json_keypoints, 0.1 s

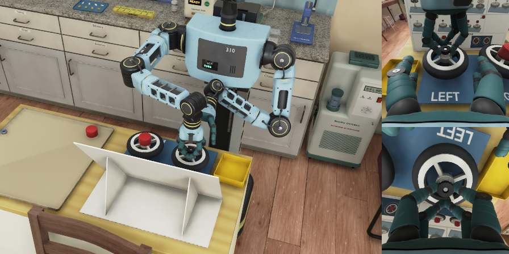R 478 -2 99, 0 0 -100, -24 97 0, 20, tips 20 -18 130, 19 19 130, -19 3 130, -19 -6 130. L 387 -5 108, 93 -1 -37, -1 -100 0, 112, tips 19 66 131, 19 -66 131, -19 -66 131, -19 66 131. Base. Camera 1495 290 1112, -73 -21 -64, -31 95 4
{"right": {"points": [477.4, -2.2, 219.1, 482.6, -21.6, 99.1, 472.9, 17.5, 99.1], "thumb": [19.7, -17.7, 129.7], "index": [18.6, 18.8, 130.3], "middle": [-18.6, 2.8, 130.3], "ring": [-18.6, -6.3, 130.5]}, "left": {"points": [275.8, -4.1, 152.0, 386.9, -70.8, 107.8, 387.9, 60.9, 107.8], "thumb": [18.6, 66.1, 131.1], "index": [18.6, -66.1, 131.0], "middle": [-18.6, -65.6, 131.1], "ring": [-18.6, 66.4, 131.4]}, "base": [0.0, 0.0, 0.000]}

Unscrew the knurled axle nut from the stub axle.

{"right": {"points": [472.8, 6.2, 220.5, 481.9, -2.2, 100.5, 463.8, 15.3, 100.5], "thumb": [18.3, 12.2, 113.7], "index": [18.6, -26.1, 98.4], "middle": [-18.6, -38.2, 91.3], "ring": [-18.6, 34.7, 93.5]}, "left": {"points": [275.8, -3.8, 151.9, 386.9, -70.4, 107.7, 387.9, 61.3, 107.8], "middle": [-18.6, -65.7, 131.0], "ring": [-18.6, 66.3, 131.5]}, "base": [0.1, 0.2, 0.000]}
